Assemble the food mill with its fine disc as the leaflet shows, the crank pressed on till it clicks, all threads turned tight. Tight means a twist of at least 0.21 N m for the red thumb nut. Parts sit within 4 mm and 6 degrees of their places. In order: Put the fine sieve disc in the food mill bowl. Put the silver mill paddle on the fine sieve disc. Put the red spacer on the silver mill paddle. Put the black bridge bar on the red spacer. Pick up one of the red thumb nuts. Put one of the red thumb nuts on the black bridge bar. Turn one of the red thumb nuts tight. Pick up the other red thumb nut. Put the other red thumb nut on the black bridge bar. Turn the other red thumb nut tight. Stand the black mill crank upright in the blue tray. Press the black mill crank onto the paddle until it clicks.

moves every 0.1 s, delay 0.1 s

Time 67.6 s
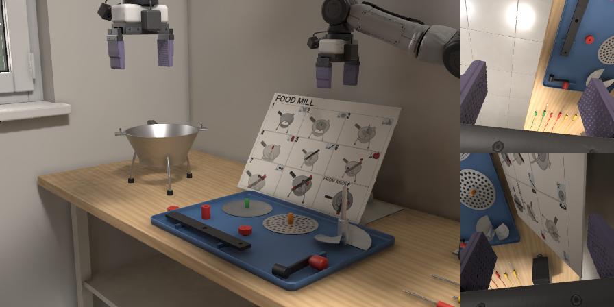C514 R567540582500600500576500565094e628516531 L458522506500600500576500565094e445470426

hold
R498499493501500501500e506499500 L502502494
R495497482503500503500e516498500 L506506484
R492496468505500505500e525496499 L510512472
R489495456507500506500e528497496 L513516463
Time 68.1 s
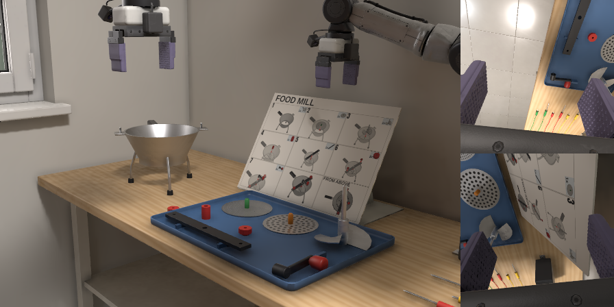C514 R566539577497600503576500565094e631515531 L460524502500600500576500565094e444471423

R501500501500500500500 L500500502
L495492519
hold
hold
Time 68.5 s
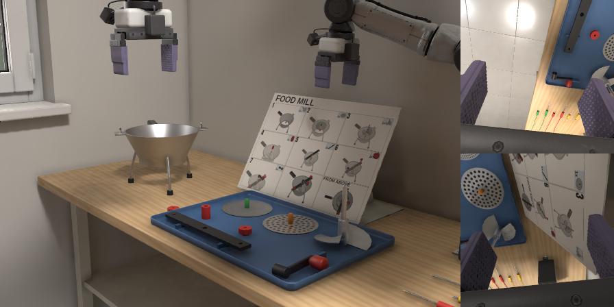C514 R565538575496600504576500565094e633515531 L460524501500600500576500565094e444471421

hold
hold
Re496503497
Re491509491
